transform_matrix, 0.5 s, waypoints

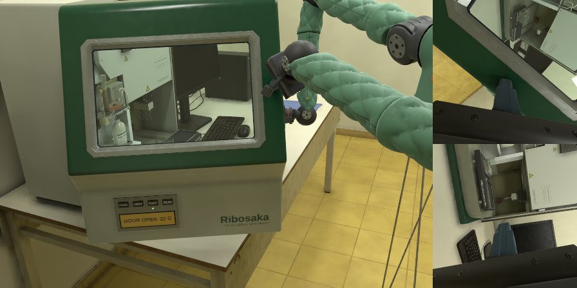R 407 -733 226, 90 -43 -3, 6 5 100, 0. L 593 -206 524, -8 -83 -55, 31 -54 78, 0. Camera 1130 858 879, -29 -87 -41, -94 34 -4
right matrix: 0.432 0.057 0.900 0.407 0.899 0.049 -0.435 -0.733 -0.069 0.997 -0.030 0.226; gripper: 0.000
left matrix: 0.948 0.307 -0.082 0.593 0.105 -0.545 -0.832 -0.206 -0.300 0.781 -0.549 0.524; gripper: 0.000

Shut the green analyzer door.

right matrix: 0.432 0.057 0.900 0.406 0.899 0.048 -0.435 -0.733 -0.069 0.997 -0.031 0.226
left matrix: 0.948 0.306 -0.082 0.529 0.104 -0.543 -0.833 -0.323 -0.300 0.782 -0.547 0.524
